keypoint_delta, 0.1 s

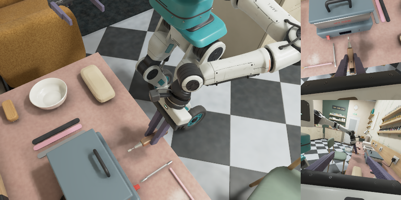R -236 558 766, 66 11 -74, -74 -6 -67, 128. L 7 722 345, -38 89 -24, -53 0 85, 23. Camera 791, 0 83 56, 100 0 0

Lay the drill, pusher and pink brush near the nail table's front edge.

R500500500 L500474501507500492478500529
